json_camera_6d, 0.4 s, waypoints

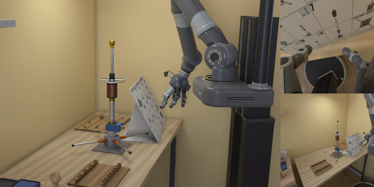R 149 59 2041, -43 87 25, 51 1 86, 78, tips 0 -51 176, 30 123 158, 0 50 178, -30 124 157. Base. Camera 656, 2 -97 -22
{"arm": {"position": [0.149, 0.059, 2.041], "rotation": [-0.741, -0.498, 0.450, 0.513, 0.012, 0.858], "gripper": 0.078, "thumb": [0.000, -0.051, 0.176], "index": [0.030, 0.123, 0.158], "middle": [0.000, 0.050, 0.178], "ring": [-0.030, 0.124, 0.157]}, "base": [0.000, 0.000, 0.000]}

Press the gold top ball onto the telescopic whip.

{"arm": {"position": [0.146, -0.014, 2.026], "rotation": [-0.743, -0.496, 0.450, 0.511, 0.015, 0.859], "gripper": 0.079, "thumb": [0.000, -0.053, 0.176], "index": [0.030, 0.126, 0.156], "middle": [0.000, 0.050, 0.179], "ring": [-0.030, 0.124, 0.157]}, "base": [0.000, 0.000, 0.000]}
